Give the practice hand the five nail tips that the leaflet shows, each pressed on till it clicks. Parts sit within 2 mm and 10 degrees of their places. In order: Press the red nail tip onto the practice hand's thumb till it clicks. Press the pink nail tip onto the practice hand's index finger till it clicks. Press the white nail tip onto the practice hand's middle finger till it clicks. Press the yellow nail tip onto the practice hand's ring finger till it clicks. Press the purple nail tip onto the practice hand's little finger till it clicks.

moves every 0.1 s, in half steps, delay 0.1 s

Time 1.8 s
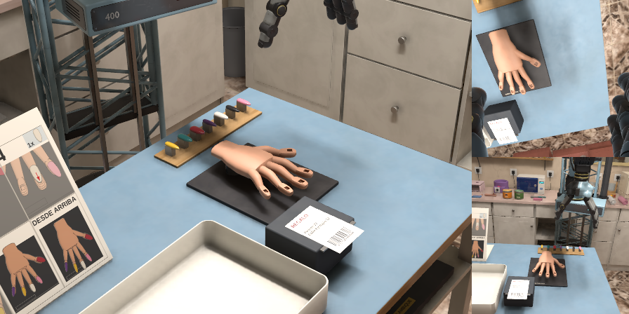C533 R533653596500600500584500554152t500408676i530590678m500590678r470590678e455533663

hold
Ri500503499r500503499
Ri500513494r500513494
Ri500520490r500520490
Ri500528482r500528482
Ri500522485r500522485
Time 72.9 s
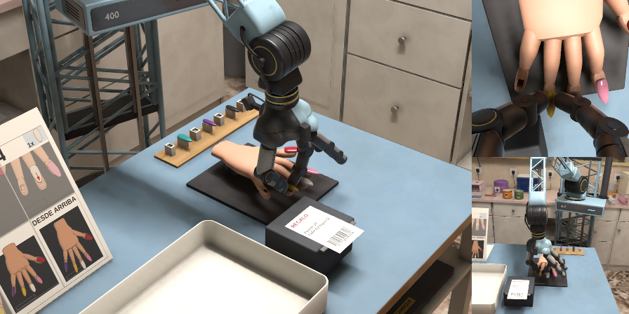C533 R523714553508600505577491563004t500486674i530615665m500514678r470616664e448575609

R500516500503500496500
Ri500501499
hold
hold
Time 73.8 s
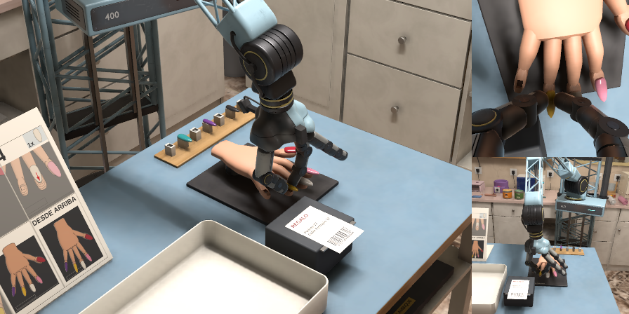C533 R523714553511599507577487563005t500486674i530617663m500514677r470619662e445575608

R499514504484500502500
R500516500500500502500
R500516498516500500500
R501516494525498507500
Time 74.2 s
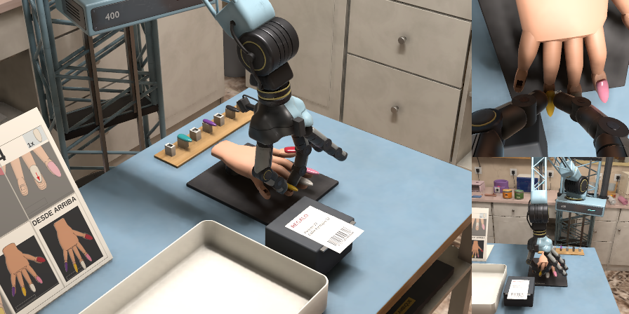C533 R523714554513599498577491563005t500485675i530617663m500513677r470619662e447571612

R503514496524498515500
R504514499515498520500
R504514501507500519500
R502514500502500514500
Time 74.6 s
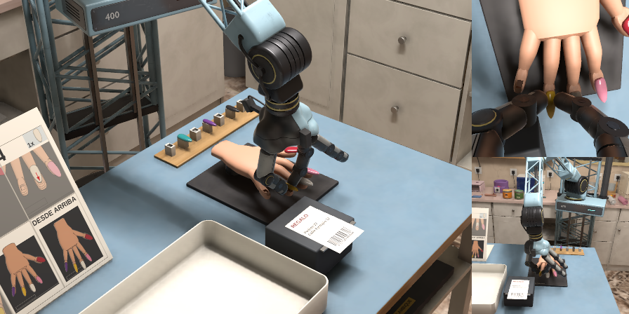C533 R523714553505599512577488562006t500485675i530617663m500514677r470619662e449579606

hold
hold
R498512502496500497500i500499501
R496510501493498495500
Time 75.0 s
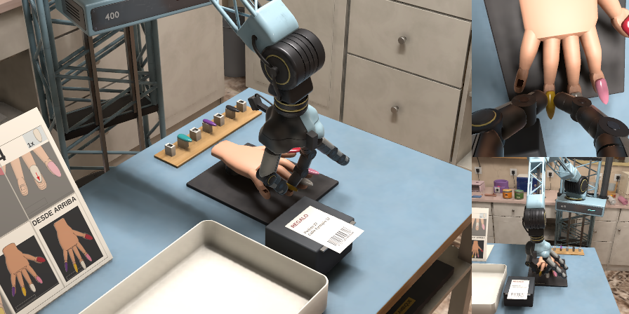C533 R523714553499599513578492562006t500485675i530617663m500514678r470619662e453580607

R496508501491500495500i500498501
R496508501491500495500r500500499
R496506501491500495500i500498501r500499500
R496506501492500497500i500498502e488490502
